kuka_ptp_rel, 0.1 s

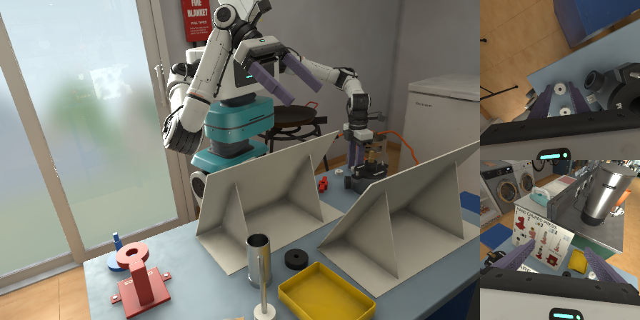R joints 65 37 -18 126 -129 115 37, 516 -237 414, 78 11 -62, 14 -99 0, 128. L joints 59 48 -76 105 -112 87 112, 428 225 15, 0 0 -100, 84 -54 0, 42. Torso joints 384. Base. Camera 936 -824 574, -68 61 -41, 69 72 -8

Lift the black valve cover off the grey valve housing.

R: PTP_REL {A1 0.46, A2 0.46, A3 -2.56, A4 -0.19, A5 0.21, A6 -2.07, A7 1.20}
R: GRIP(88.0)
L: PTP_REL {A1 0.69, A2 0.27, A3 0.30, A4 0.75, A5 0.46, A6 0.75, A7 0.08}
